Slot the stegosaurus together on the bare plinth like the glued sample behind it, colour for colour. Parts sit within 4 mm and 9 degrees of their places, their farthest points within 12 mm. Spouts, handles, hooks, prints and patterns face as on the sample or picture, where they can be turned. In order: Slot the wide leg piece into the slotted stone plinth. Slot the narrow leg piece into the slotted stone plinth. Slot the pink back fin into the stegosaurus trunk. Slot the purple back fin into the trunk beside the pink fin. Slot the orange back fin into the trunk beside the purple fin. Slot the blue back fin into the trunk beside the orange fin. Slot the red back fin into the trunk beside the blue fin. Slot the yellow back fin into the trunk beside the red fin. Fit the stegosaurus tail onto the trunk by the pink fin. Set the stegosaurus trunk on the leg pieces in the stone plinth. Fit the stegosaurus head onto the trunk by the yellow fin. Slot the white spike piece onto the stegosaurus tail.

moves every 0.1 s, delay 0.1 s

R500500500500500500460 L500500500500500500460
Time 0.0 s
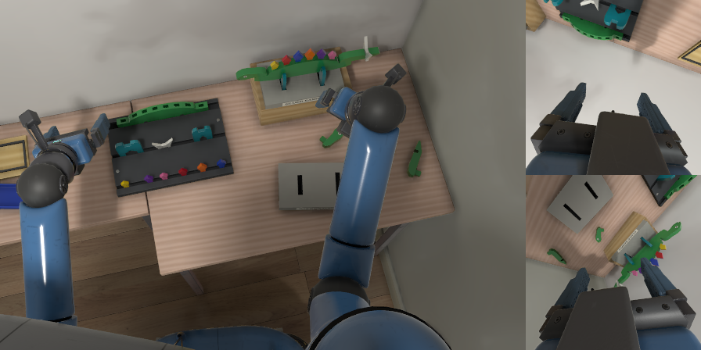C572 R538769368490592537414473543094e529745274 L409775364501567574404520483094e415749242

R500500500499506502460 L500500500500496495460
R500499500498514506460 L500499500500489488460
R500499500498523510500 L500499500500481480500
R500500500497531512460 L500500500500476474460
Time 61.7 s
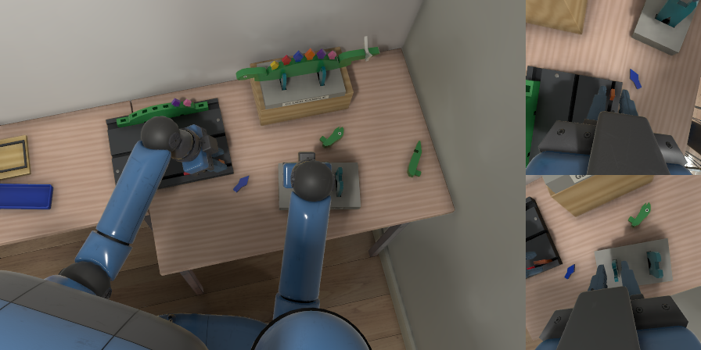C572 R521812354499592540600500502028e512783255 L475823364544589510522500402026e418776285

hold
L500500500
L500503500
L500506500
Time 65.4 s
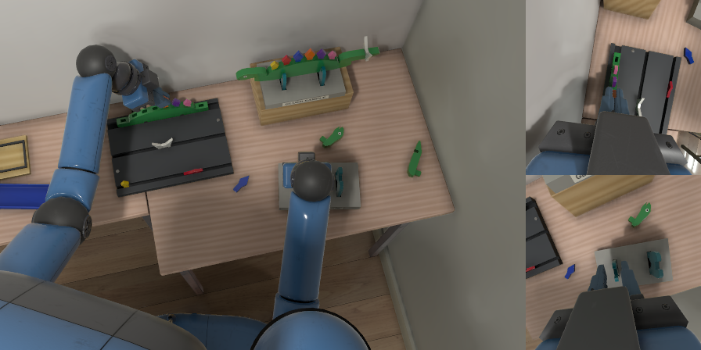C572 R521812354499592540600500502028e512783255 L444813396543590509521500402005e410762311

L500505499
L500505499
L500506499
L500506500
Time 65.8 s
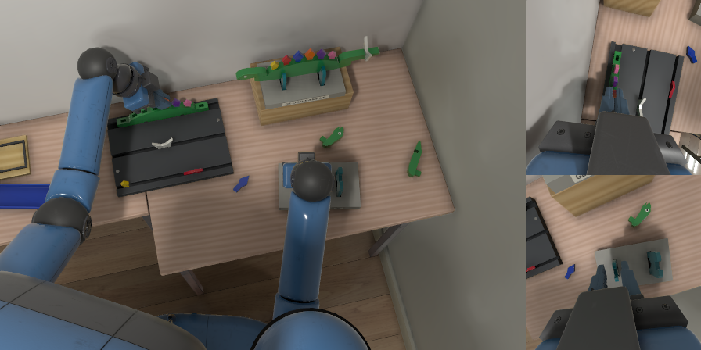C572 R521812354499592540600500502028e512783255 L444816396543590510521500402005e410762311

L500506500
L500505500
L500505499
hold
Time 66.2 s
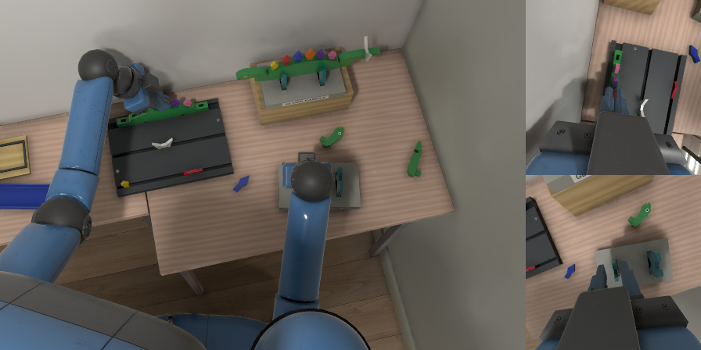C572 R521812354499592540600500502028e512783255 L444817397544589510522500402005e410762311

hold
hold
L500503499499500500521
L500501499
hold
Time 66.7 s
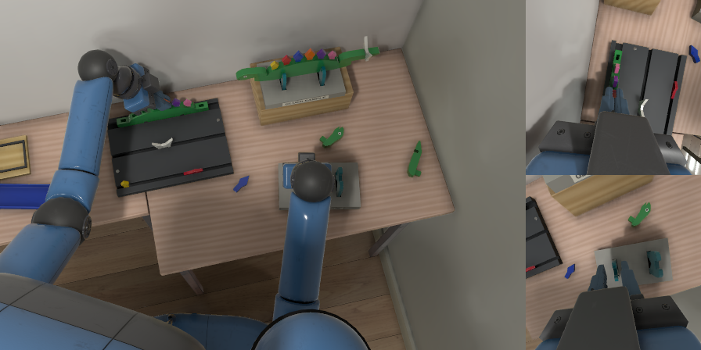C572 R521812354499592540600500502028e512783255 L444817396544589510522500402005e410762311

hold
L501499500
hold
L500499500
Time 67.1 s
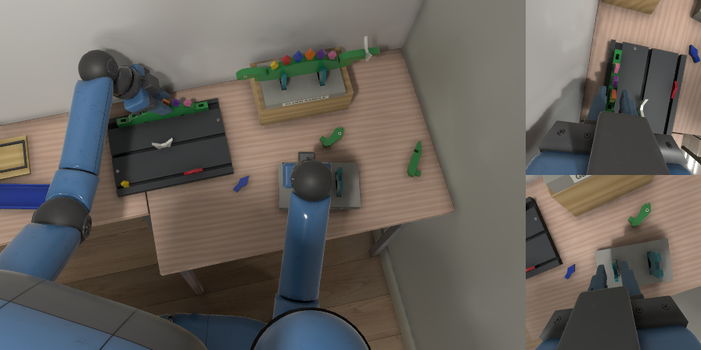C572 R521812355499592540600500502028e512783255 L444818396544589509522499402026e410762311

hold
hold
R493500500498503500500 L500490500500500500503
R485500499496507501500 L501480500
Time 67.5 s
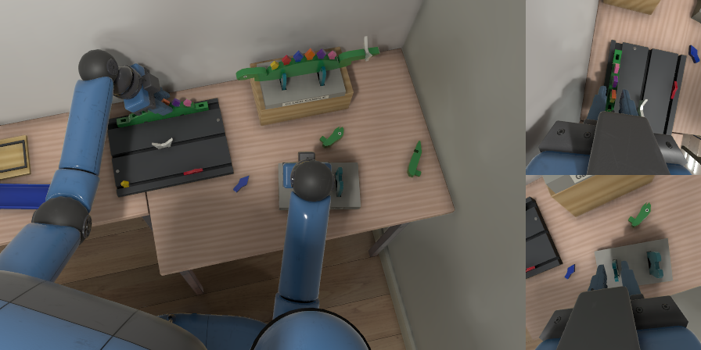C572 R521812354499592540600500501028e512783255 L444817396544590509522499402026e410762311

R479500499495510502500 L507473501498501499500
R474499498494512503500 L515470500496501497500
R470499497493513503500 L526471495494501496500
R468500496492514503500 L534475489492502496500
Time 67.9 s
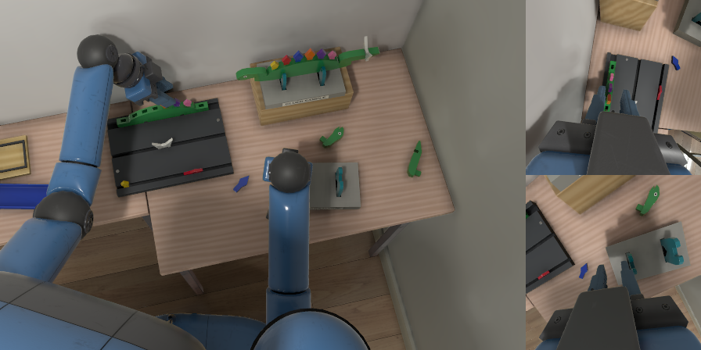C572 R511812354502595532599503484028e511782259 L448805396546589505521495402029e411760314

R469502494491515504500 L539479483491503496500
R470503493491515504500 L540484479489502496500
R471504493492515503500 L541485477488502496500
R472506494492515503500 L540484479488502497500
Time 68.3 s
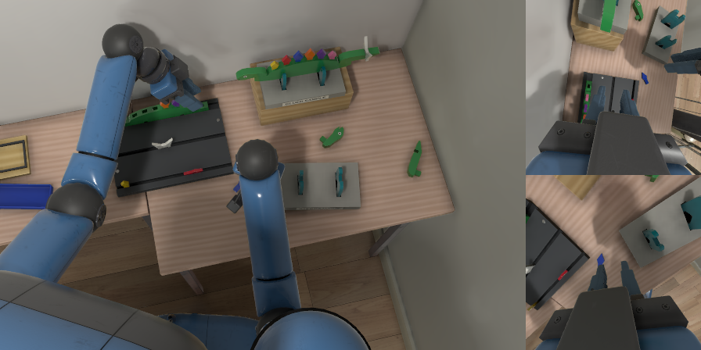C572 R497813351503598518592504462028e508781265 L466797388551585490517479404029e417756316

R473510495492515503500 L534484482489502497500
R475512495492515503500 L528485486490502498500
R481514497493514503500 L522487489491501498500
R487515498494511503500 L517489492493501498500
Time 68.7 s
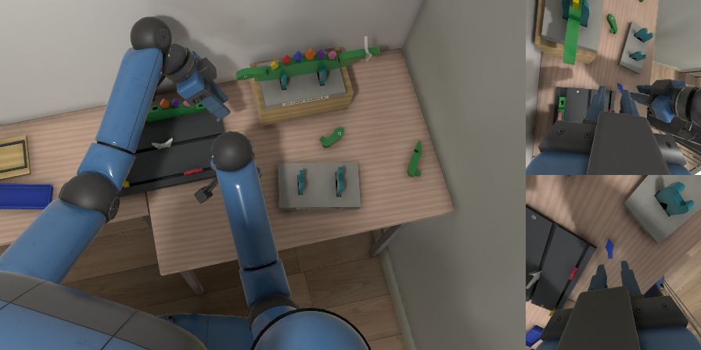C572 R485819349502600504579501439028e504780272 L481789380554580474513462409029e425750320

R493516499496507502500 L509494496
R498515499498504501500
R500509499499502501500 L500500499500500500500
hold
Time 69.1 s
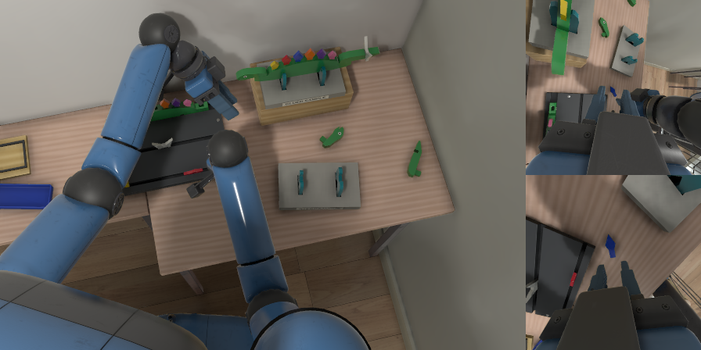C572 R483825349500600500574500433028e504779273 L484788379555579471512459410029e426749321

hold
hold
R500513500
R500525501
R500523500500499500500
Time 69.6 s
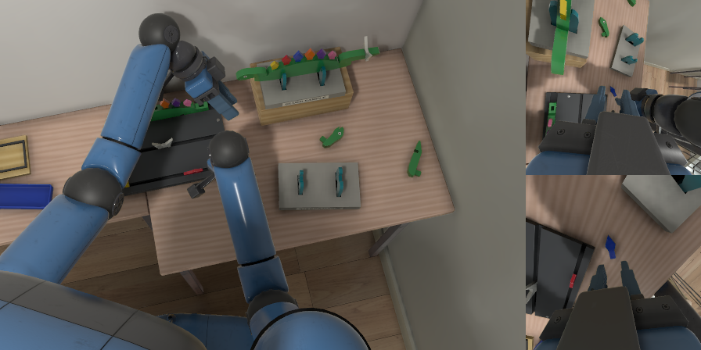C572 R483827349500600500574500433028e504779273 L484788379555579471512459410029e426749321

R500516500501499500472
R500509500
R500503500
hold
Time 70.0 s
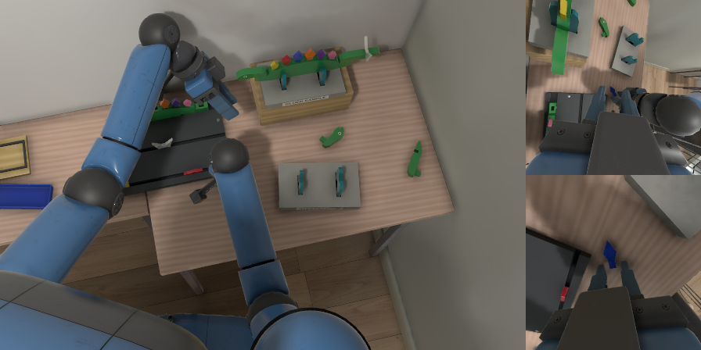C572 R483835349500600500575500434028e505780272 L484788379555579471512459410029e426749321

hold
hold
L500499500
hold
hold
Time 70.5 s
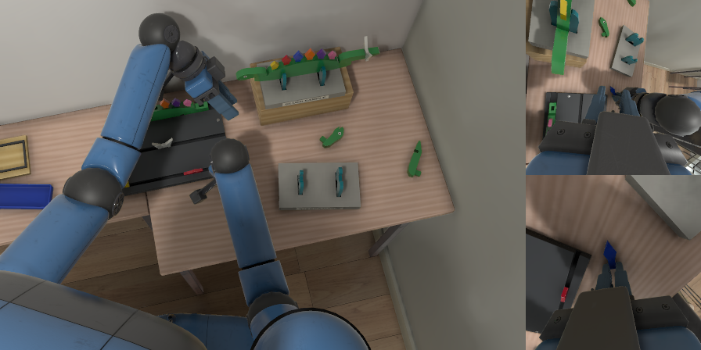C572 R483835349500600500575500434011e505780272 L484788379555579471512459410029e426749321

hold
R500492500
R500484500502498499500
R501484502507495497500
R501488504510492496500
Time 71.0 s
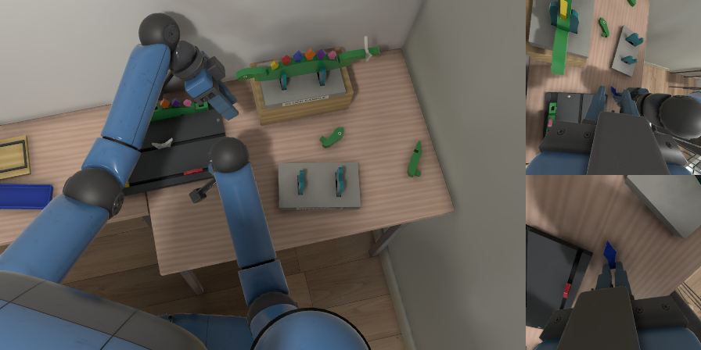C572 R483832349500600502576501435011e505780271 L484788380555579471512459410029e426749321

R501489506512491496500
R502489508514490495500
R503489509515489494500
R503489510515489495500
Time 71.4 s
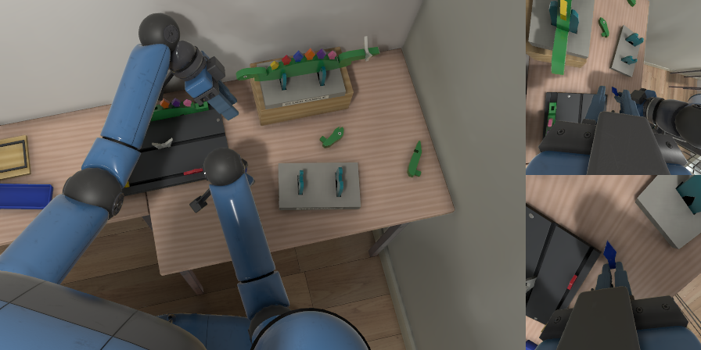C572 R484826352506597523585507448011e506782263 L484788379555579471512459410029e426749321

R503489511514490495500
R502490511514490495500
R502490512514489495500
R502490512514489495500
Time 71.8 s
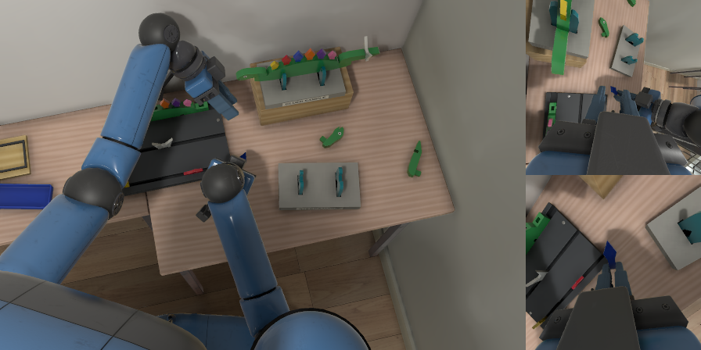C572 R485821357508589545593509465011e508783256 L484788379555579471512459410029e426749321

R502489511515490495500
R502489511515490495500
R502489511514489495500
R502489511514489495500
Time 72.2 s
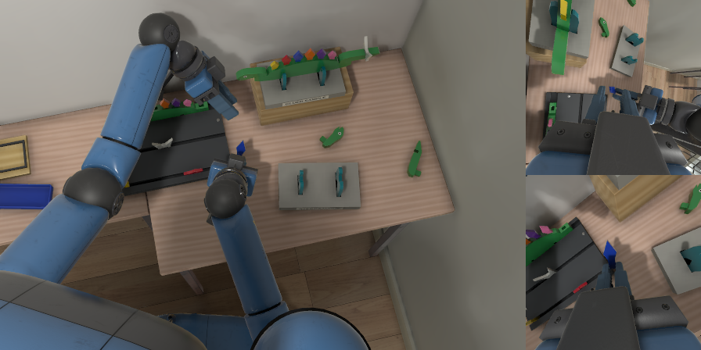C572 R486816362505576564598508483011e511783250 L484788379555579471512459410029e426749321

R501489511514490495500
R501489511515490495500
R501489511515489495500
R501489509514490495500
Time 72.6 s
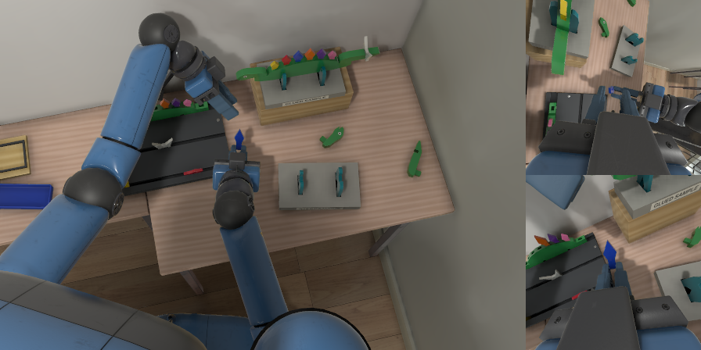C572 R486812367500562578600503498011e512783246 L484788379555579471512459410029e426749321

R501489508513491496500
R501490507511492496500
R500492505509493497500
R500494504506495498500
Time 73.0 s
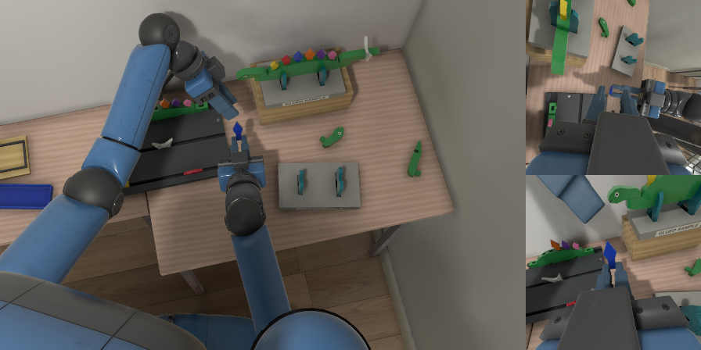C572 R487808371492547588599495512011e513783242 L484788379555579471512459410029e426749321

R500497502503498499500
hold
hold
hold
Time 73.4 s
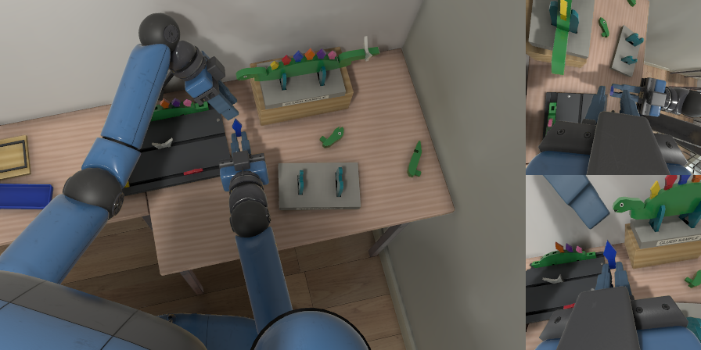C572 R487806372489541590598492516011e513783241 L484788379555579471512459410029e426749321

hold
L502511495500501500500
L503522491500502499500
L503523490
L503519491
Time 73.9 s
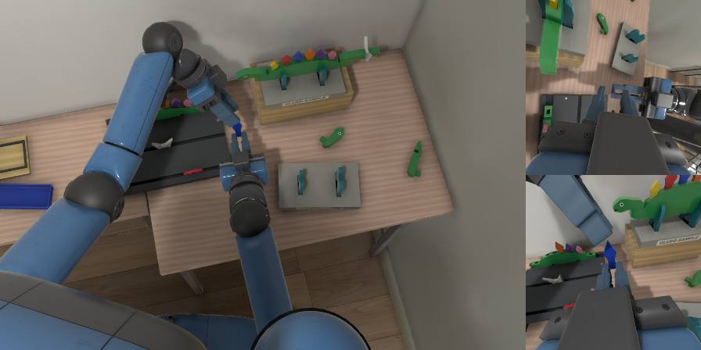C572 R487806372489542590598492516011e513783241 L484794377555578470510459409029e426750319

L503515493
L501511495500500500470
L501506497
hold
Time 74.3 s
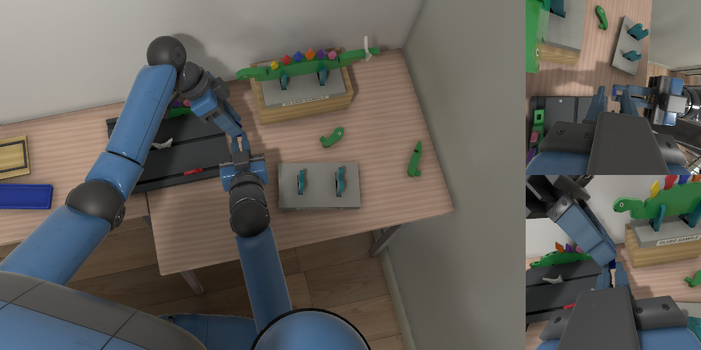C572 R487806372489542590598492516011e513783241 L485800374555578470510459409029e426753317

hold
hold
hold
hold
hold
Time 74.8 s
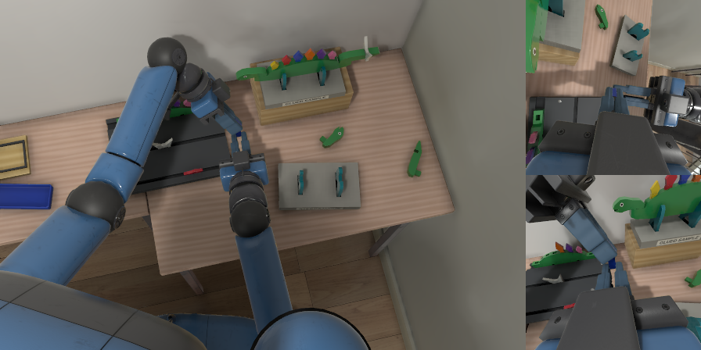C572 R487806372489542590598492516011e513783241 L486800374555578471510459409005e426754316

hold
R500500500500499500517
hold
hold
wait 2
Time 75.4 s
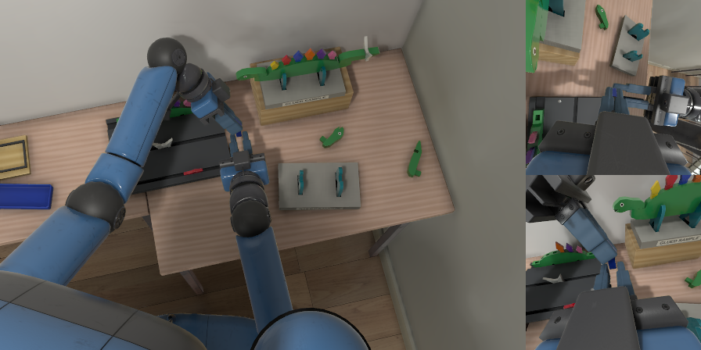C572 R487806372488542590598492517028e513783241 L486800374555578470510459409005e426754316

hold
R500497496
R501494490 L500500500
R502492483
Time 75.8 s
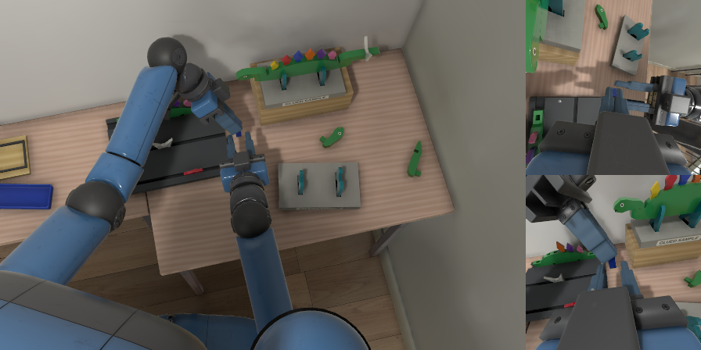C572 R487805370488541590598492517028e513783239 L486800374555578470510459409005e426753316

R503490478
R502491481
R501496491
hold
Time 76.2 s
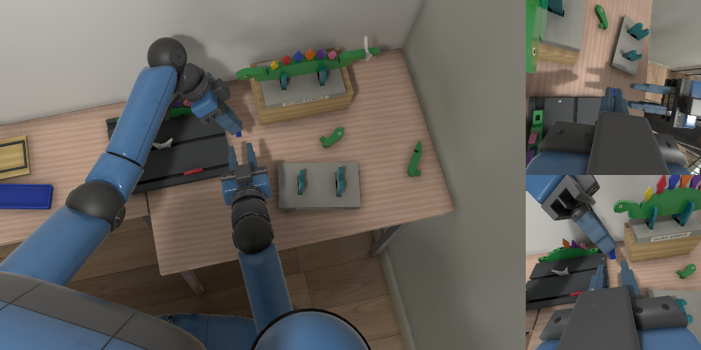C572 R488802363488542590598492517028e515782233 L486800374555578470510459409005e426753316

hold
hold
hold
hold
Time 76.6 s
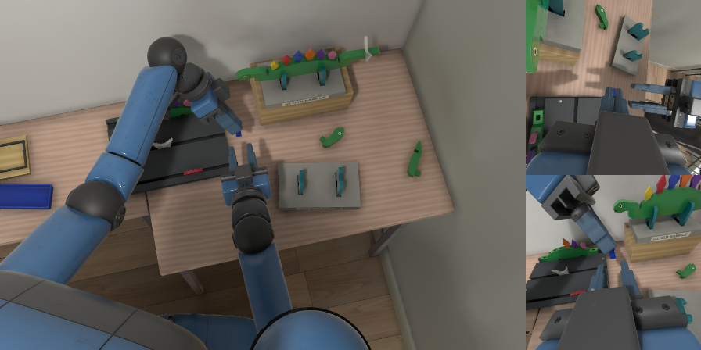C572 R488802363488542590598492517028e515782233 L486800374555578470510459409005e426753316

hold
R500500499
hold
hold
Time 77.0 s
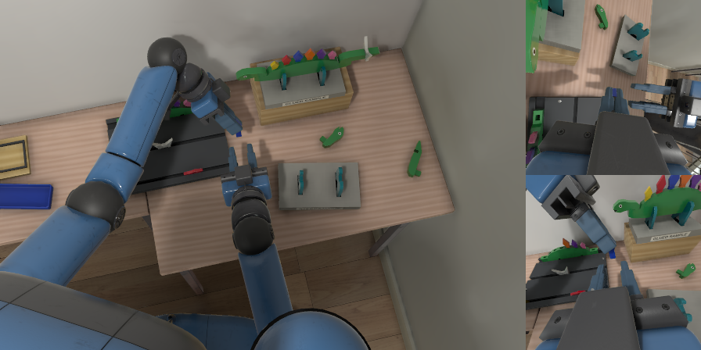C572 R488802363488542590598492517028e515782233 L486800374555578470510459409005e426753316

hold
R511501500498502500500 L489501502501500503500
R524504500495504500513 L477503503502501506500
R535506501493506500500 L467503501503502508500
R544506501491508501500 L460503498504503509500
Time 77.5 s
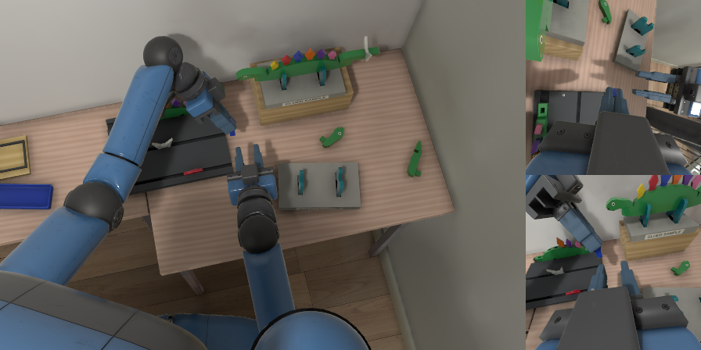C572 R493803363490545589599493514028e514782232 L481801375551581471511461409005e425754316

R550507501490509501500 L453505497505502508500
R554507501489509501500 L450506499507502507500
R556507500488509501500 L450506506509501506500
R556507500488510501500 L452507515510499503500
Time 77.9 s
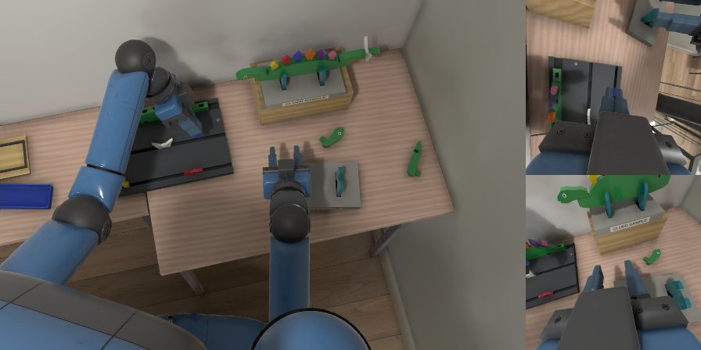C572 R517806363501559581600496501041e510783238 L458803375539590479513472405005e416762309

R555508500489510500500 L457508525511497500500
R555508500489510500500 L464508533513496498500
R556508500488510501500 L473510535513496498500
R556508500488510501500 L482511533511496497500
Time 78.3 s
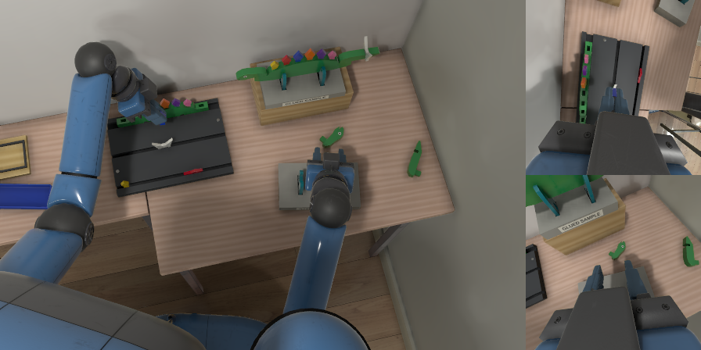C572 R542810363511572568599496488041e512783250 L440807386540592497517489402005e408763310

R556508500488509501500 L491514523508496497500
R555509501488509501500 L498515512506497498500
R554510500488510500500 L500509504
R553510500488510500500
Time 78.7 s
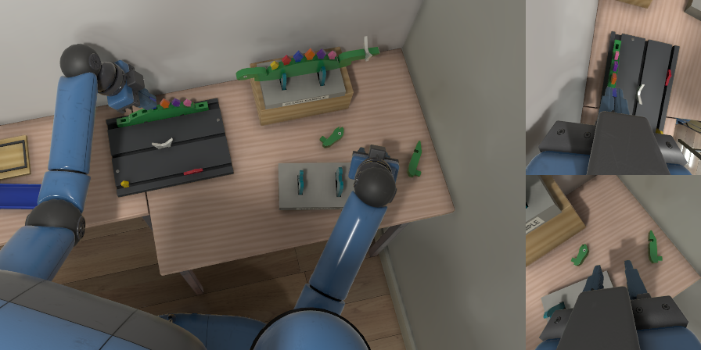C572 R563813364517582555597496477041e518782262 L436813395543590508521499402005e407763310

R547512502490509501500 L500500500
R538514503492507501500
R525516504494505500500
R513516505496503500500
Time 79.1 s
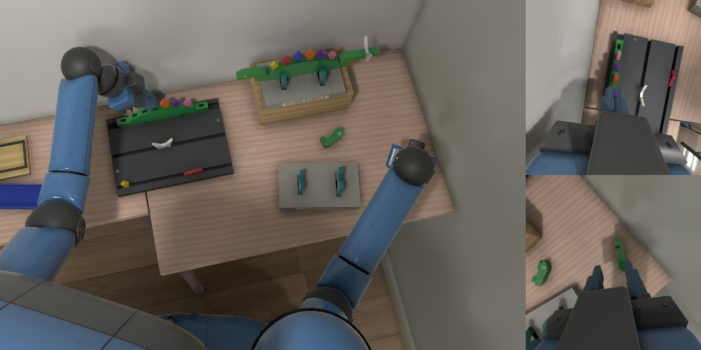C572 R586820365522590537593492465041e530776277 L436813395543590509521499402005e407763310

R504509503 L500499499
R500502501
hold
hold
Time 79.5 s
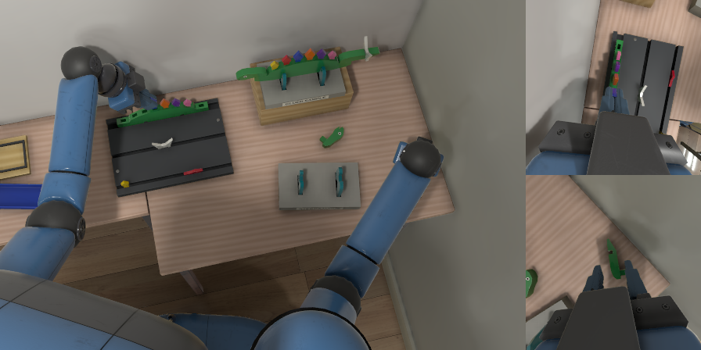C572 R588824366522591535593491463041e531775279 L436813395543590509521499402005e407763310

hold
L501501500
L501502500501500500500
L501503500
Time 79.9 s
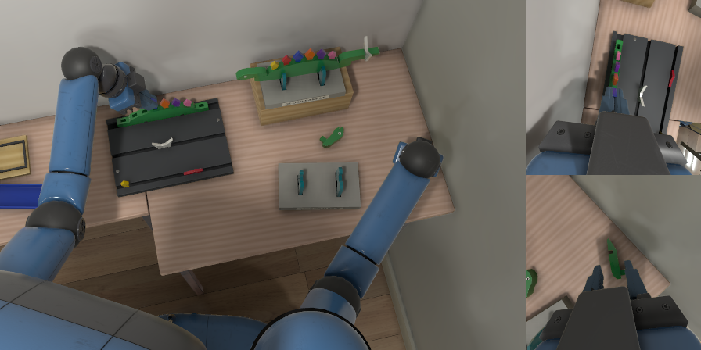C572 R588824366522591535593491463041e531775279 L437814395543590509521500402005e407763310

L500504499
L500504499
L500505500
L500505500
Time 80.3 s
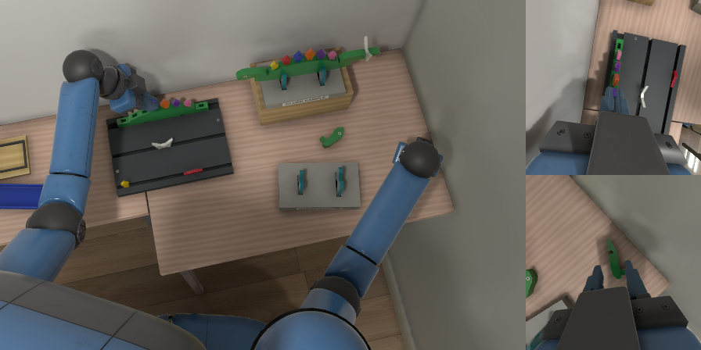C572 R588824366522591535593491463041e531775279 L437815395543590510521500402005e407763309

L500505500
L500505499
L500505500
L500505500
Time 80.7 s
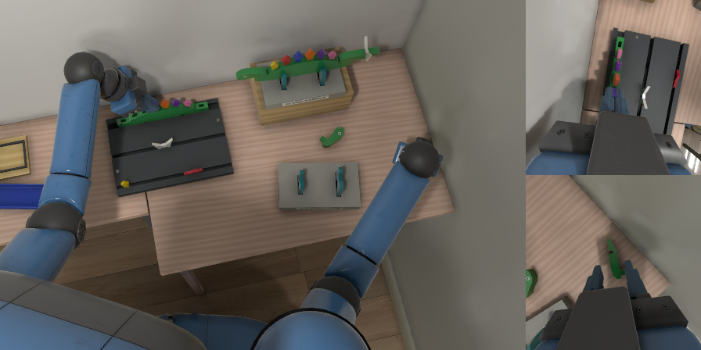C572 R588824366522591535593491463041e531775279 L437818395543590510521500402005e407763309

L500504500
L500505499
hold
hold
